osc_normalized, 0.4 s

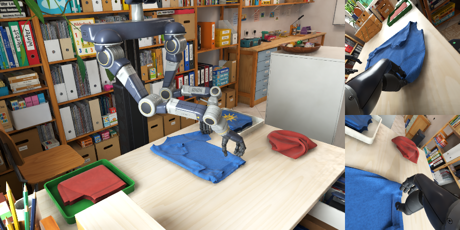R 611 64 71, -2 -4 -100, 44 90 -5, 36, tips 15 21 124, 21 72 125, 4 72 125, -13 73 121, -27 75 109. L 317 219 25, 1 0 -100, -24 97 0, 0, tips 16 -43 125, 23 -56 126, 3 -46 124, -12 -47 122, -28 -49 109. Base. Camera 1236 -836 717, -69 61 -38, 68 74 -5

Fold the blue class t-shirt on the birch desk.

[0.048, 0.179, -0.062, 0.051, -0.012, -0.027, 0.25, 0.000, 0.000, 0.000, 0.000, 0.000, 0.000, 0.000, 0.000, 0.000, 0.000, 0.000, 0.000, 0.000, 0.000, 0.000, 0.001, 0.002, 0.000, 0.000, 0.000, 0.000, 1.00, 0.000, 0.000, 0.000, 0.000, 0.000, 0.000, 0.000, 0.000, 0.000, 0.000, 0.000, 0.000, 0.000, 0.000, 0.000, 0.000, 0.000, 0.000]
